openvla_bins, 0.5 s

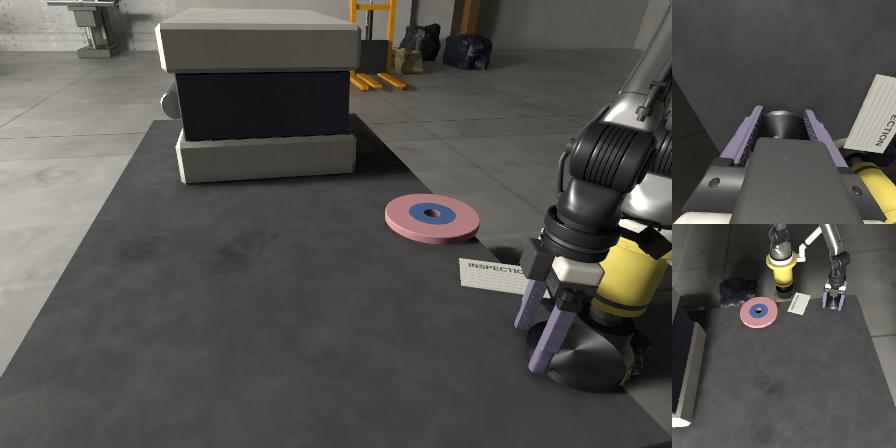R 240 143 510, -8 86 50, 14 -49 86, 60. Camera 1239, 2 -87 -49

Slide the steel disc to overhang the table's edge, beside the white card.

120 102 115 128 128 128 192
